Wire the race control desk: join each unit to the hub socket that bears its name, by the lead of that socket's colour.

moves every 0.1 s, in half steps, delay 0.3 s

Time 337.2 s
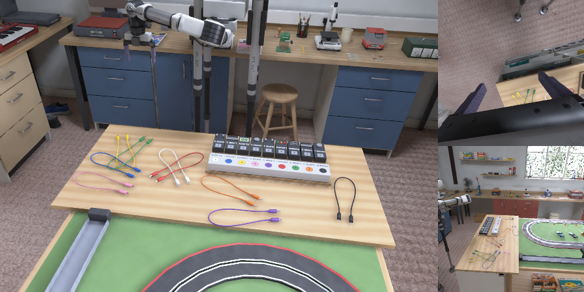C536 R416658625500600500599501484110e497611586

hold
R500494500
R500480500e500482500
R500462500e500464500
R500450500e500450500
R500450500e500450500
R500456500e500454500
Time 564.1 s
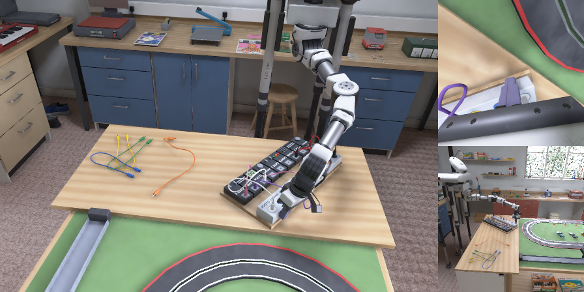C536 R557717447475597507426485434000e616642520

R437502548508514503500
R439502549508516503500
R439502552510516504500
R442502551510516504500
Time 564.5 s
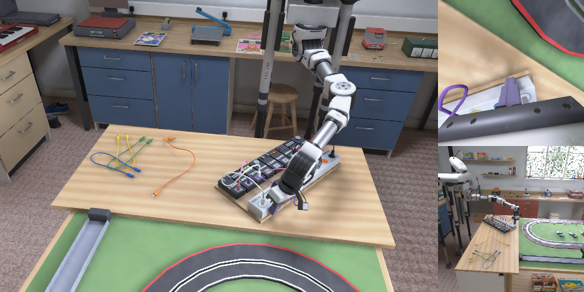C536 R550717452476597510422487439000e613642519

R441502553510516504500
R441502553510516504500
R442502556510514504500
R447500554510514504500
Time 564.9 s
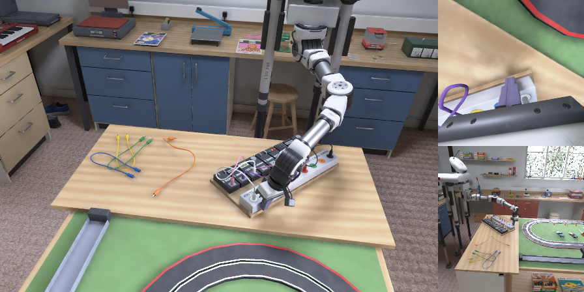C536 R543718457479597513417489446000e610641519

R446500556510514504500
R445500558510516504500
R447502559510516504500
R450502558510516504500
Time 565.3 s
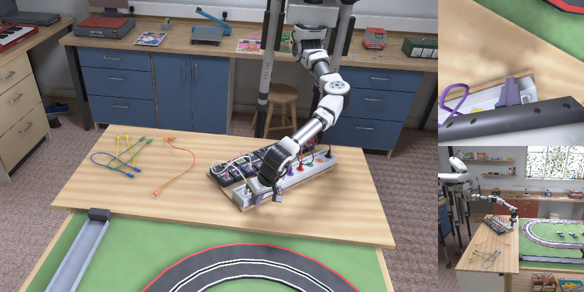C536 R536718463481597516413491452000e608641519

R451502559511514502500
R452500562511514502500
R454500563511514502500
R456500562511514502500
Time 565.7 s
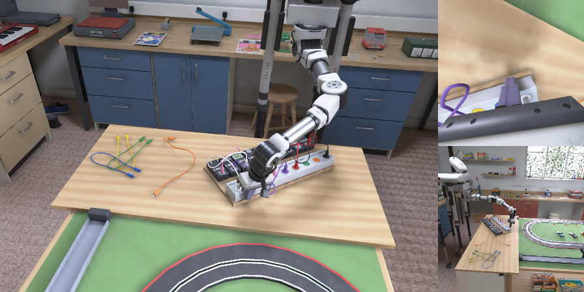C536 R530718470483597519409492459000e605641518

R456502562511514502500
R456502562511516502500
R458502563509516501500
R460502565509514501500
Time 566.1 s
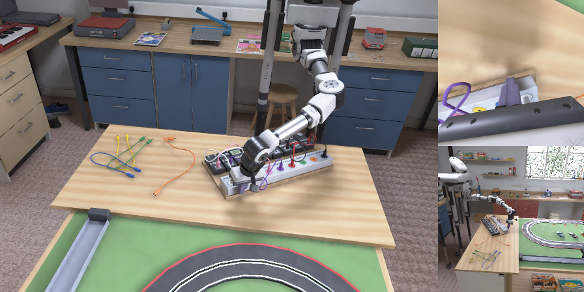C536 R524718477486597521406494465000e603640518

R463502567511514502500
R463502567511514502500
R465502568512514500500
R465502568510514499500
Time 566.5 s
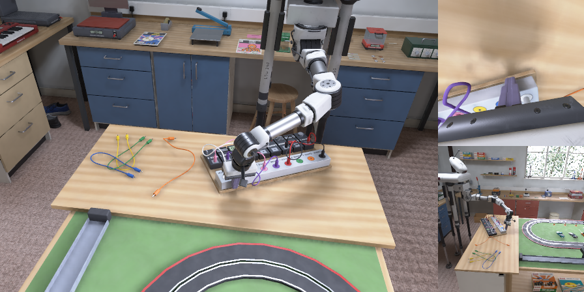C536 R519718484489597523404496473000e600640518

R468502567510514499500
R469502568510516499500
R469502568510516499500
R471502569510514499500
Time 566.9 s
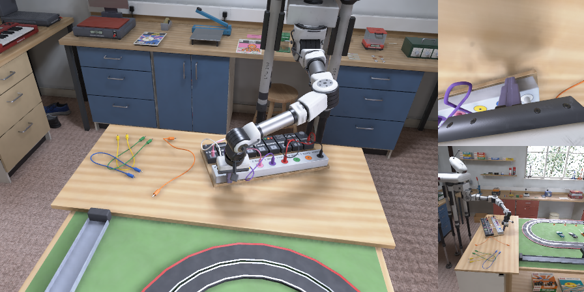C536 R515718492493597525402498480000e598639518

R474502569509514501500
R476500570509514501500
R477500568510514499500
R482500555
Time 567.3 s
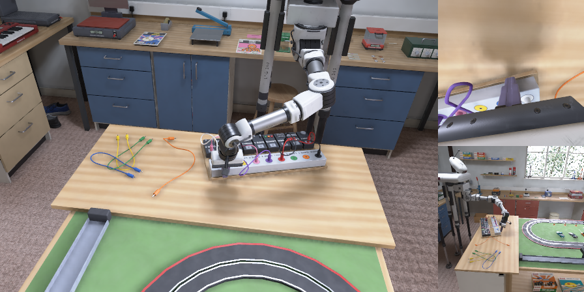C536 R511718500496596527401499488000e595639518

R487502539
hold
hold
R496500521
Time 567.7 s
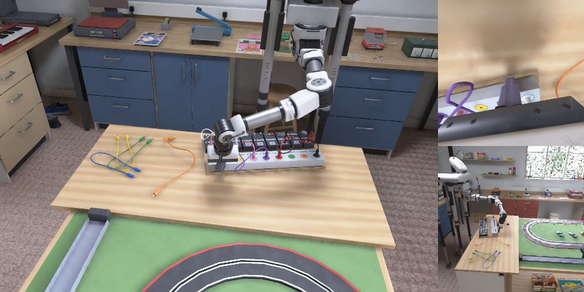C536 R509718506498596527400500493000e593639518

hold
hold
hold
R498498503
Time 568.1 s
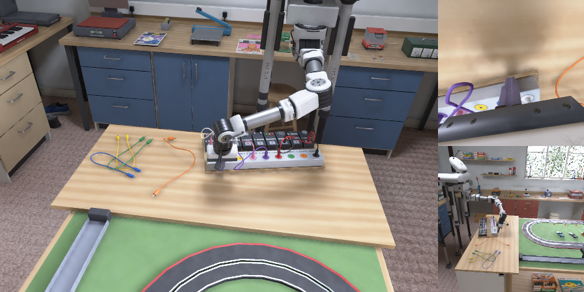C536 R508718507498596529400500493000e593639518

R499490490
R497470475
R494444464
R489412472
R488386485
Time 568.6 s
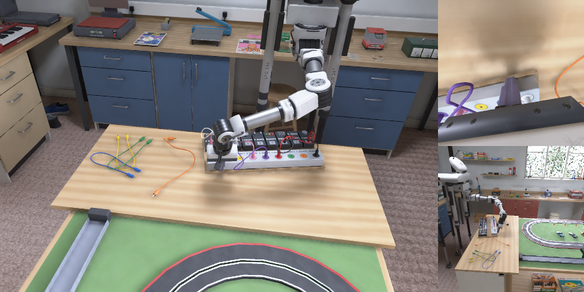C536 R508717506498595530400500494000e592639518

R492370495
R497366498
R500364504
R499368509
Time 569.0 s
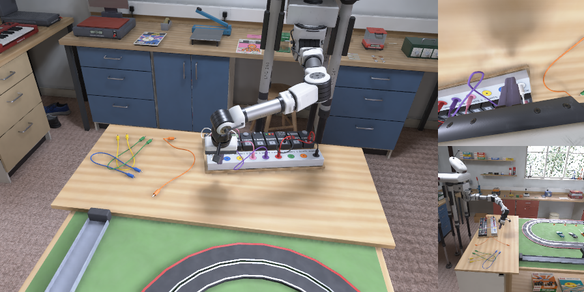C536 R506698502498595531400500494000e590628518

R499392513
R497424512
R499462509
hold
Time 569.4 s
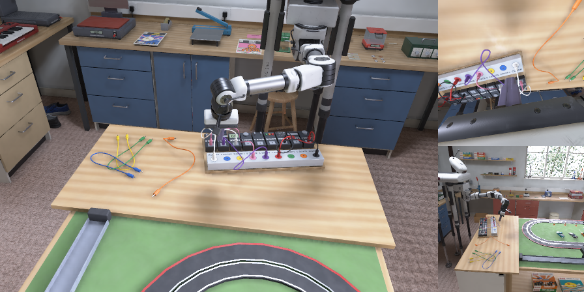C536 R506671503498595531400500494000e591615520

hold
hold
hold
hold
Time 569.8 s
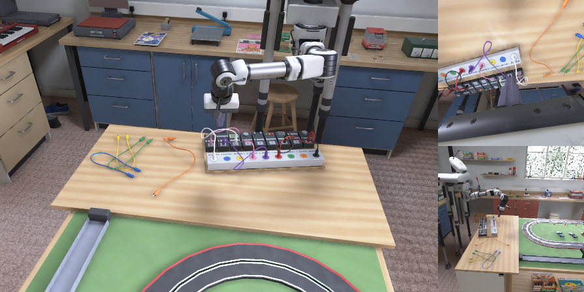C536 R506664504498595531400500494000e591613520

B497496500
B493491500
B488483500
B483477499
B478470499
B474465499
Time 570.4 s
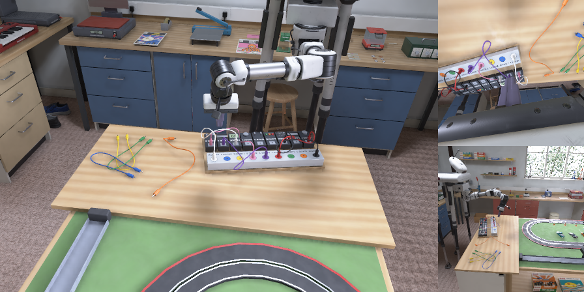C536 R504664506498595531400500494000e588613523

B471461500
B469458499
B468457499
B467456499
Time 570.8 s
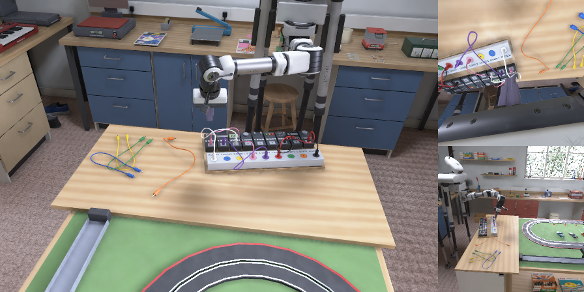C536 R493664517498595531400500494000e576613535

B467457500
B469458499
B472462499
B475466499
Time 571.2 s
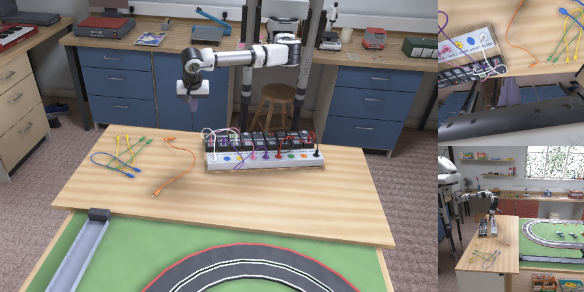C536 R477664533498595531400500494000e561613551

B478471500
B483477500
B488484500
B493491499
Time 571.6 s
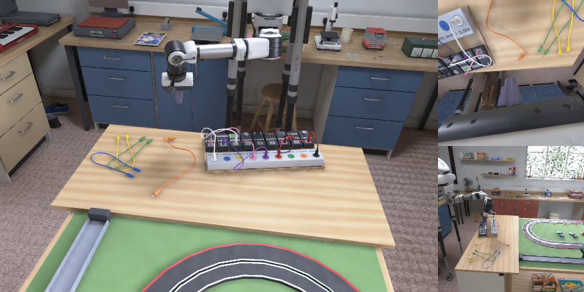C536 R464664547499595531400500495000e548613563

hold
hold
hold
hold
